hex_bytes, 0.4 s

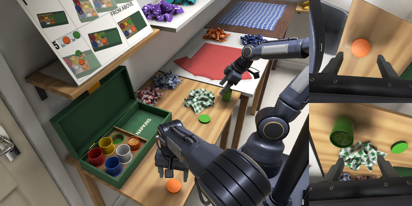R 282 701 939, -47 88 10, -22 -1 -98, 73. L 10 730 471, 0 100 0, -97 0 25, 75. Base. Camera 802, -5 64 77, 100 8 0

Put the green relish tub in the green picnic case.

96F66875A89680F9045627FD7FB7FE800800800527800800800
